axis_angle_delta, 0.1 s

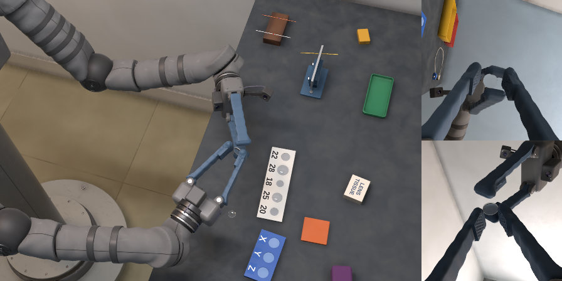R 683 134 999, 20 97 13, -98 20 0, 19. L 687 162 987, 55 -83 10, 3 14 99, 32. Camera 965 -454 2169, -25 44 -86, 91 42 -5

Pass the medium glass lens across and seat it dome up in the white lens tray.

right position: 0.0 0.0 0.0; gripper: 1.5
left position: 0.3 -0.4 0.1; rotation: 0.66 0.69 0.31 0.1; gripper: 3.3
